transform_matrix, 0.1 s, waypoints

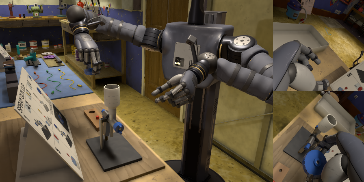R 506 -194 1056, 0 0 -100, 34 94 0, 52, tips 15 13 124, 24 79 125, 6 80 125, -10 42 56, -22 42 51. L 551 141 1043, 64 -64 -43, -71 -71 0, 23, tips 16 -20 125, 15 -74 126, 6 -43 74, -10 -40 66, -22 -39 59. Base. Camera 1115 513 1311, -73 -59 -35, -63 78 1
right matrix: -0.941 0.337 0.000 0.506 0.337 0.941 -0.002 -0.194 -0.001 -0.002 -1.000 1.056; gripper: 0.052; thumb: 0.015 0.013 0.124; index: 0.024 0.079 0.125; middle: 0.006 0.080 0.125; ring: -0.010 0.042 0.056; little: -0.022 0.042 0.051
left matrix: 0.301 -0.706 0.641 0.551 -0.301 -0.708 -0.639 0.141 0.905 0.000 -0.426 1.043; gripper: 0.023; thumb: 0.016 -0.020 0.125; index: 0.015 -0.074 0.126; middle: 0.006 -0.043 0.074; ring: -0.010 -0.040 0.066; little: -0.022 -0.039 0.059
base: 0.000 0.000 0.000

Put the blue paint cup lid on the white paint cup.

right matrix: -0.983 -0.183 -0.004 0.555 -0.183 0.983 -0.006 -0.080 0.005 -0.005 -1.000 1.072; gripper: 0.038; thumb: 0.016 0.031 0.122; index: 0.023 0.070 0.124; middle: 0.006 0.070 0.123; ring: -0.011 0.042 0.056; little: -0.021 0.042 0.052
left matrix: 0.301 -0.707 0.640 0.551 -0.301 -0.708 -0.639 0.141 0.905 0.000 -0.426 1.043; ring: -0.010 -0.040 0.065; little: -0.021 -0.039 0.059
base: 0.000 0.000 0.001
